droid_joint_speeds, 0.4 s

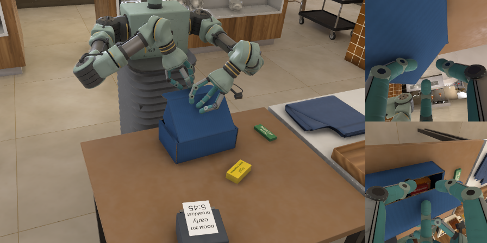R joints 84 26 -58 119 126 -114 68, 439 -8 194, 17 43 -89, 45 77 46, 35, tips 0 -26 147, 22 12 147, -22 13 146. L joints 78 14 -47 71 -123 111 32, 587 -25 190, -4 -67 -74, 96 17 -20, 36, tips 0 26 146, 21 -13 147, -23 -13 146. Torso joints 263. Base. Camera 1517 -486 815, -76 33 -56, 37 93 4

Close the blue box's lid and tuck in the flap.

[-0.36, -0.01, -0.03, 0.25, -0.68, -0.02, 0.08, 0.75, 0.000, 0.000, 0.000, 0.000, 0.000, 0.000, 0.000, 0.000, 0.000, -0.02, 0.03, 0.02, 0.07, -0.02, -0.01, 0.06, 0.74, 0.000, 0.000, 0.000, 0.004, 0.000, -0.001, 0.000, 0.000, 0.000, 0.000, 0.000, 0.000, 0.000]
